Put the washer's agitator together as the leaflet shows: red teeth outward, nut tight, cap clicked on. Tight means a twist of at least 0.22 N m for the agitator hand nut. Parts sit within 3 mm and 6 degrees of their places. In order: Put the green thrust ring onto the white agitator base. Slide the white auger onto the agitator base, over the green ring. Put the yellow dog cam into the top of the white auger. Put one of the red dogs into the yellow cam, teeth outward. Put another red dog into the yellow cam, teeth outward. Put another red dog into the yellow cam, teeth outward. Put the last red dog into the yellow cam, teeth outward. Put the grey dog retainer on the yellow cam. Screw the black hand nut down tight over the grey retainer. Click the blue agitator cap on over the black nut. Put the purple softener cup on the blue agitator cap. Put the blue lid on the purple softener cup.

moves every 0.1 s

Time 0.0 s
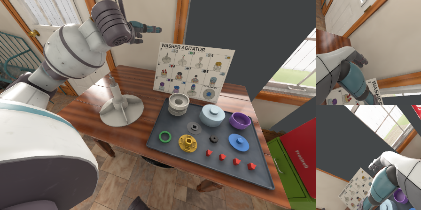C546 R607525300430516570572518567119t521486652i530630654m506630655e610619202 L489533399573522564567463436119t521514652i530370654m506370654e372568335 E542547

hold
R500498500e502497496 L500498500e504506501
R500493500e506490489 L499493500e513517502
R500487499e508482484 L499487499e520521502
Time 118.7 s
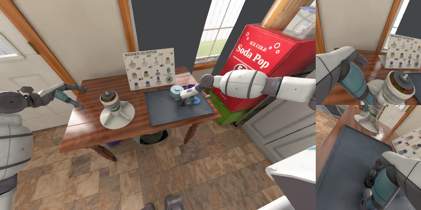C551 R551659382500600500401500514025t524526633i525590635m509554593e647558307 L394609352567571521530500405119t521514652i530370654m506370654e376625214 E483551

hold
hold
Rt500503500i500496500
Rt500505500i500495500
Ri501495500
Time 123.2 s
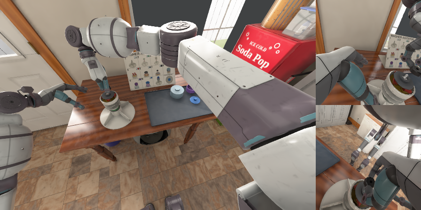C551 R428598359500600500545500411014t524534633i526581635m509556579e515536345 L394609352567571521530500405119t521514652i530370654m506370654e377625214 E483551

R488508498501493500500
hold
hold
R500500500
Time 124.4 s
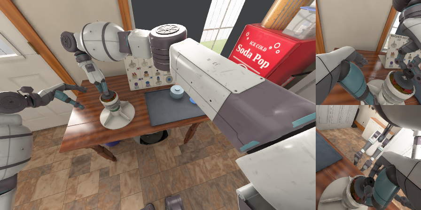C551 R426602359502600500551499414014t524534633i526581635m509556579e509538343 L394609352567571521530500405119t521514652i530370654m506370654e376625214 E483551

R499506500
R500507499
R500507499
R500505500
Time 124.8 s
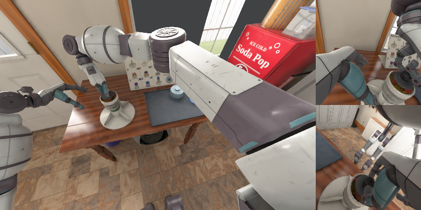C551 R426606358502600500551499414014t524534633i526581635m509556579e509540342 L394609352567571521530500405119t521514652i530370654m506370654e376625214 E483551

R500502500
hold
hold
R500502500500505500500 L504502492501495499500t500499500i500501500m500502500
R500502500500510500500e505499503 L509504484501489498500t500495501i500505501m500505500
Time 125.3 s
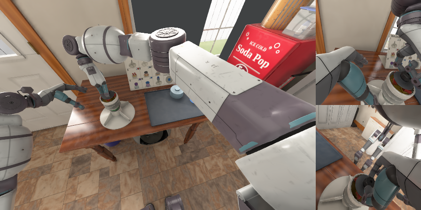C551 R426606358502600500550499413014t524534633i526581635m509556579e510540343 L394609352567571522531500405119t521514652i530370654m506370654e377626212 E483551

R500502500500517500500 L512511479502487498500t500492501i500508501m500508500
R500502501500524500500 L512518480502487498500t500490501i500509501m500510500
R500502501500532500500e528505510 L513525482502486497500t500490500i500510500m500511500
R500502501500537500500 L513526483502486497500t500490500i500510500m500511500
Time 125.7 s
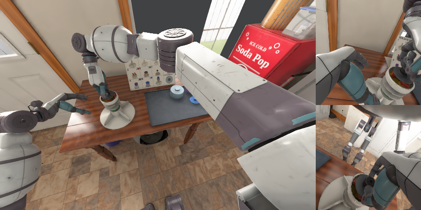C551 R426606359502600500516500401014t524534633i526581635m509556579e517541346 L399617343563567539551501414099t522502653i530382655m506382654e388635198 E483551

R500502501500539500500e542504512 L512527484502487498500t500490500i500510500m500511500
R500502501500540501500 L512528484502487498500t500489500i500510500m500511500
R500502501500540501500e547500511 L512528486502487498500t500489500i500511500m500511500
R500502501500540501500 L513528487501487498500t500489500i500510500m500511500
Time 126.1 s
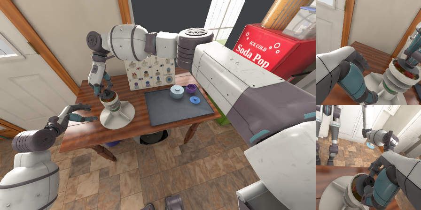C551 R426606359502600500460500409014t525534633i526581635m509556579e535541350 L404627337556564553567502426072t522489653i530396655m506396654e406644185 E483551

R500502501500540501500e546494506 L513529488501487498500t500490500i500510500m500511500
R501502501500540501500 L514529490502486498500t500491500i500510500m500511500
R501502501500539501500e540482502 L515529495502486498500t500491500i500511500m500511500e561514489
R501502501500539501500 L515529500501487498500t500491500i500506500m500505500e545509491
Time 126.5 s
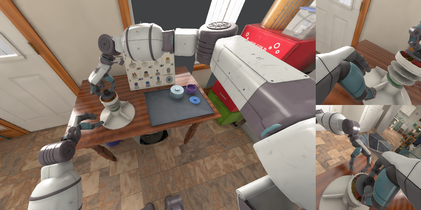C551 R426606360501600499416500446014t525534633i526581635m509556579e553537352 L409639333546560565581501441047t522477653i530409655m506410655e431651178 E483551

R501502501500537501500 L512522506501491498500t500497500i500502500m500501500e520503495
R501502501500534501500 L509515509501496499500t500492498i500508498m500504499e502500500
R501502501500531500500 L506511510t500501500i500503500m500502500e497500503
R501502501500527500500 L504508509t500498500i500501500m500502500e500501505
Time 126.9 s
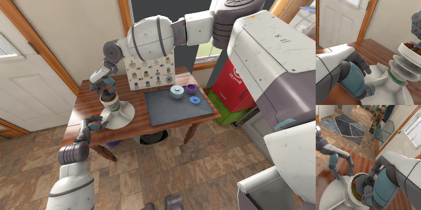C551 R426606360500600498400500494014t525534633i526581635m509556579e560520351 L413647336542558570586500448034t522470652i530416654m506414654e436652177 E483551

R501502501501524500500 L504506508t501488498i500507499m500504499e503502506
R501502501501523500500e491464493 L504506507t500499500i500499500m499500500e502502505
R501502501500523500500e496485497 L504506507m500499500e497500504
R502502501500523499500e503507502 L504506507m500498501e491499502
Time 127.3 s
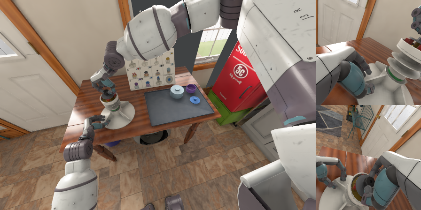C551 R426606360499600499404499528014t524534633i526581635m509556579e558507349 L415649339542558569586500448031t522467652i530416654m505415654e436652179 E483551

R501502501501523499500e506524505 L504505507e489498502
R501502500501529499500e503530506 L502504504500499500500e492499501
R502502500501535500500 Le497499500
R502502501501539500500 L500501500
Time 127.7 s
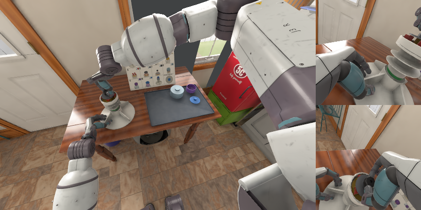C551 R426605359498600499424499565014t525534633i526581635m509556579e558516350 L416651341541559570586500449035t521470653i530414654m506414655e433652179 E483551

R501502500501540499500
R501502500501539498500e466501499
R501502500501539498500
R501502500500540498500e459501496
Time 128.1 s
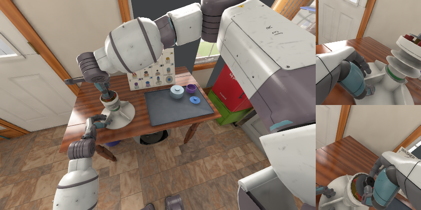C551 R427606360498600500473499596014t525534633i526581635m509556579e545517350 L416650341541558570586500449035t521470653i530414654m506414655e433652179 E483551

R501502500500540499500
R500502499501539498500e459506494
R500502499500539498500e458504492
R500502499500540498500e458502490
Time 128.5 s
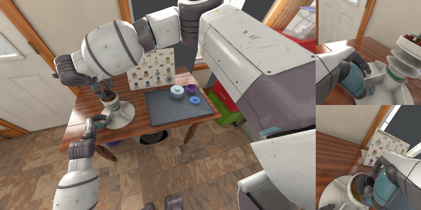C551 R427606359498600501530500595014t525534633i526580635m509556579e529519348 L416651341541559570586500449035t521470653i530414654m506414655e433652179 E483551

R500502499500539498500
R500502499500535498500
R500502499499530498500e475511493
R500502499499522499500e479500493
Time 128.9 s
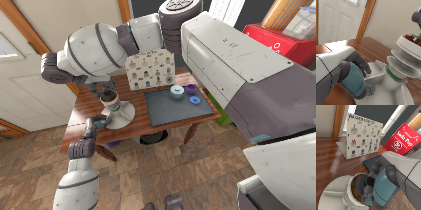C551 R427606359499600502574499568014t524534633i526581635m509556579e517523345 L416651341541559570586500449035t521470653i530414654m506414655e433652179 E483551

R500502500500515499500e484492493
R500502500500508499500
R500502500499503499500
hold
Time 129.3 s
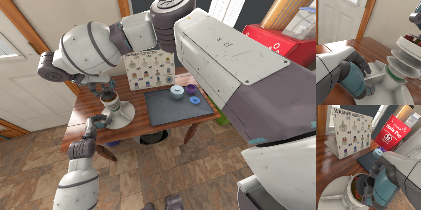C551 R427606359500600503583499556014t524534633i526581635m509556579e512521343 L416651341541558570586500449035t521470653i530414654m506414655e433652180 E483551

hold
Rt500505498i502492497 L500499502t500499500i500501500m500501500
R500501500499500500500t500502499i501496499 L499499503t500496500i500504500m500505500
Rt500499500i499500500 Li500505500m500505500
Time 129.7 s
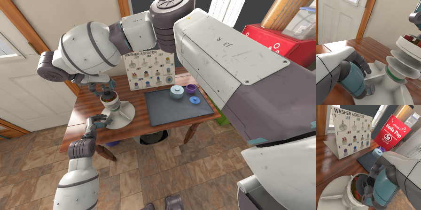C551 R427606359500600502583499556014t524534633i526581635m509556579e512521343 L416651342541558570586500449033t521469653i530416655m506416655e433652180 E483551

R500501500498500500500i499501500 Lt500496500i500505500m500505500
Rt500499500 Lt500497500i500505500m500505500
R500501500499499500500t500499500i500501500 Lt500497500i500505500m500505500
R500500500499495500500t500497500i500502500 Lt500497500i500505500m500505500
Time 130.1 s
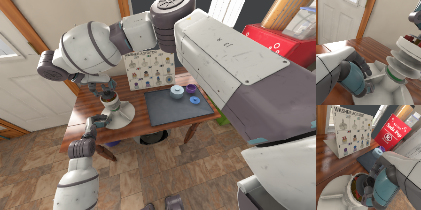C551 R427606359500600501583500556016t524533633i526582635m509556579e513522343 L416651342541559570586500449023t522465653i530421655m506422655e433652180 E483551

R500500500499490500500t500493502i499507500m500499503 Lt500497500i500505500m500506500
R500500500500483500500t500494500m500498508e509489502 Lt500497500i500505500m500506500
R501500500500476500500t500498500m500498509 Lt500496500i500505500m500506500
R501499500500467500500i500501500m500499509 Li500505500m500506500
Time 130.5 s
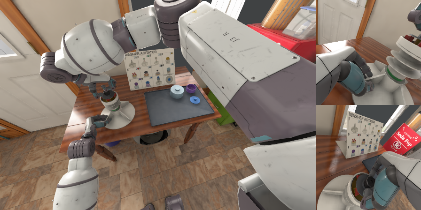C551 R427606359501600500567500575025t524526633i525589635m509554586e517518344 L416650341541559570586500449011t522461653i530428655m506430655e433652180 E483551

R501499501499460501500m500500506e532483507 Lt499496501i500505500m500506500
R501500501499456501500 Lt499496501i500506500
R501499501499454501500m500501502e543487508 Lt500498500m500501500
R501501500499453501500 Lt501492497i500505498m500503498
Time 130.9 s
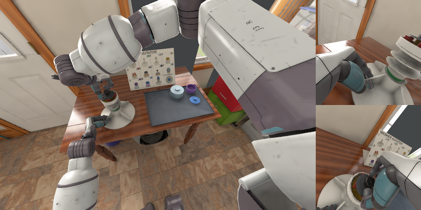C551 R427606359501600500518500598024t524527633i525589635m509554592e531512347 L416650342541558570586500449004t521458654i530434655m506434655e433652180 E483551

R500499501499453502500e549495507 Lt502483494i500509495m500507496
R500500501499452502500e547497505 Lt503477491i499513493m501509495
R500499501499453502500 L500500500e499501501
R501501500498455502500e539503503 L500500500t503478492i499513495m501509496e498503501
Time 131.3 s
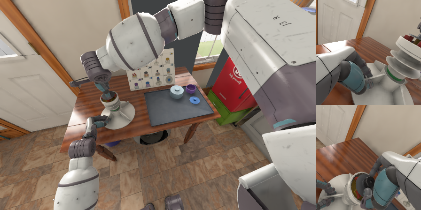C551 R426606359502600501443500582024t524527633i525589635m509555593e549511349 L416651342541559570586500449000t521456653i529435654m506435654e432652180 E483551

R500501501498458502500e529497500 Le499503501
R499497502499464502500e516489498 Lm500510496
R499499501499470502500
R499499501498475501500
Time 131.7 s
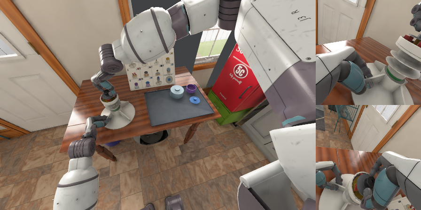C551 R427606359501600501408500540024t524527633i525589635m509555593e557508349 L416651342541558570586500449000t521456653i529436654m505435655e432652180 E483551

R499501502498476501500
R498500501499476501500e512531506
R499500500499476501500e514550508
R500501500499475501500e511556507
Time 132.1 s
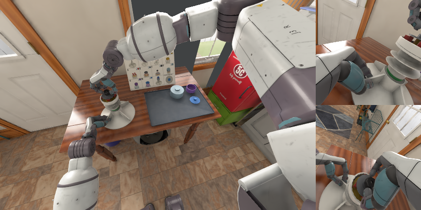C551 R426606359500600501400500505024t524527633i525589635m509555593e561520351 L416650342541559570586500449000t521456653i529436654m505435655e432652180 E483551

R500500501499474500500
R500501501499471500500
R498499500499467500500
R499501500499463500500e474529500
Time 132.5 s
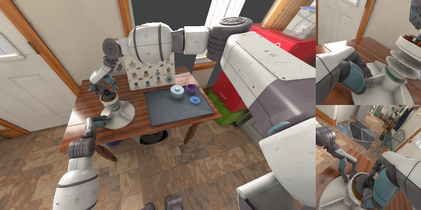C551 R427605360500600500405500469024t524527633i525589635m509555593e559537352 L416650342541559570586501449000t521456653i529436654m505435655e432652180 E483551

R498501500500458500500
R498501500500454500500e453516497
R498501499500453499500
R498500499500452499500e442502492
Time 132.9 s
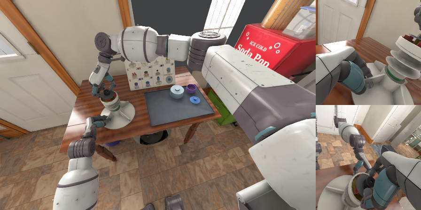C551 R426606359498600500449499414024t524527633i525589635m509555593e542545351 L416650342541559570586501449000t521456653i529436654m505435655e432652180 E483551

R499501499500452498500
R499500499501453498500e444494487
R499500499501455498500
R499499500501459498500e457490486
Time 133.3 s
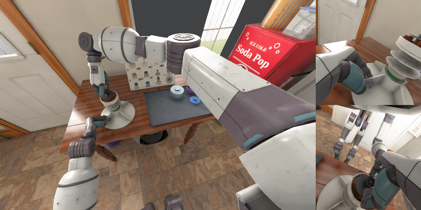C551 R426606359498600499515499401024t524527633i525589635m509555593e520545346 L416650342541559570586500449000t521456653i529436654m505435655e433652180 E483551

R500500500501466498500
R500500500502473498500e475483492
R500500500502481498500e482481494
R500498500501488499500
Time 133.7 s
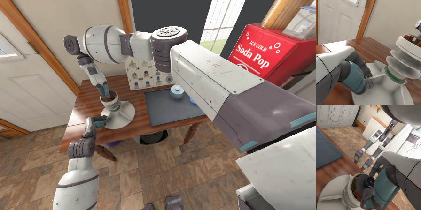C551 R426606359500600499554500416024t524527633i525589635m509555593e510539343 L416650342541559570586500449000t521456653i529436654m505435655e432652180 E483551

R500499501
hold
R500501501501500499500
hold
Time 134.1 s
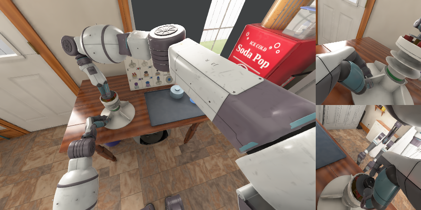C551 R426606359500600500558500418024t524527633i525589635m509555593e509538342 L416650342541559570586500449000t521456653i529436654m505435655e432652180 E483551

Rt500503500i500497500
Rt500505500i500495500
Ri500495500
R500500500500499500500i501495500
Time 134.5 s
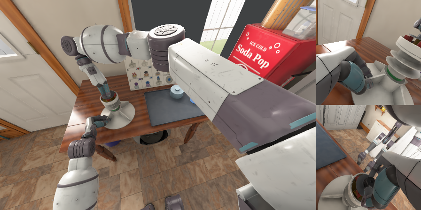C551 R426606359500600500558500418018t524531633i525585635m509555593e509538342 L416650342541559570586500449000t521456653i529436654m505435655e432652180 E483551

R500501501t500502500i500495500 Lt502478492m501510495
Ri500499500
R500501501500501500500t500502500
R500501501500505500500t500499500i500498499
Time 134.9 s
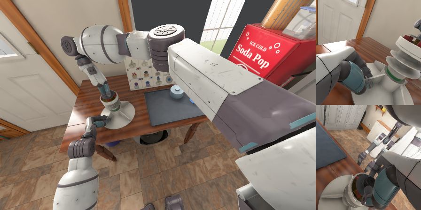C551 R426606359500600500558500419015t524533633i525583636m509555593e508538342 L416650342541559570586501449000t521456653i529436654m505435655e432652180 E483551

R500501501500512500500t501502499i501495498m500500499
R500500501500520500500t501505498i502492497m500499496e514501505
R500500501500527500500t501507497i502491497
R500500501500534500500m500500496e530503510
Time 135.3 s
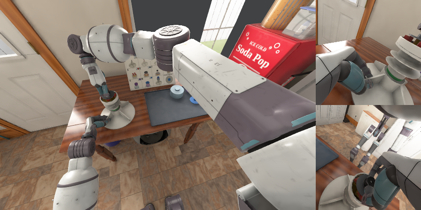C551 R426606359501600500539500408014t524534633i526582635m509554590e514540344 L416650342541559570586501449000t521456653i529436654m505435655e432652180 E483551

R500500502500539501500t501507498i501491497m500500496
R501500502500541501500m500500496e544503513
R501500502500541501500m500500496
R501500502500541501500m500500496e547498511
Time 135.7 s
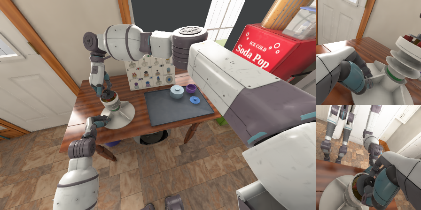C551 R426607360501600501477501403013t524534633i526581635m509554584e530541349 L416650342541558570586501449000t521456653i529436654m505435655e432652180 E483551

R501500501500541501500
R501500501500541501500m500500496e549492506
R502500502500541501500
R502500502500541501500e541480502
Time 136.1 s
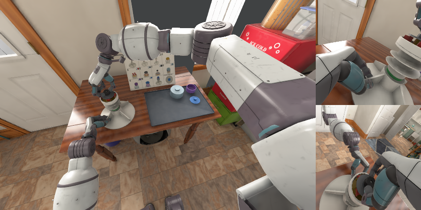C551 R426606360501600500426501433013t524534633i526581635m509554580e549537352 L416650342541558570586500449000t521456653i529436654m505435655e432652180 E483551

R502500501500539501500m500502499
R502500501500537501500e524467499
R502500501500535501500 Li501512495
R502500501501530501500e507453494
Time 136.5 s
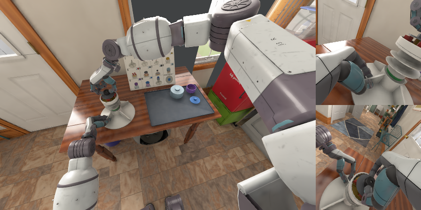C551 R426606360501600499402501482014t524534633i526581635m509556579e559523352 L416650342541558570586500449000t521456653i529436654m505435655e432652180 E483551

R502500501501526501500
R501500501501524500500
R502500501500524500500
R502500501500523500500e487464490
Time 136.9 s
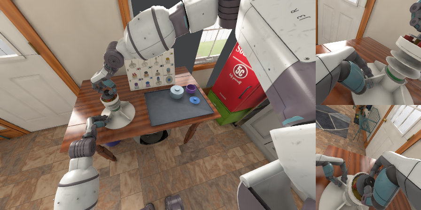C551 R426607360500600499402500519014t525534633i526581635m509556579e555505348 L416651342541558570586500449000t521456653i531436654m505435655e433652180 E483551

R502500500501522499500e496490497
R501501500501522499500e504514504
R501501501501528499500e508530509
R501500501501535499500
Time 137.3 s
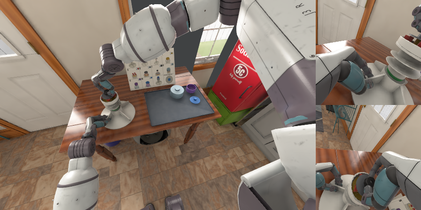C551 R427606360500600499415500552014t525534633i526581635m509556579e556507349 L416650342541559570586500449000t521456653i531436654m505435655e432652180 E483551

R501500501501540499500
R500500500501541499500
R500500500501540499500e467500498
R500500500501540499500
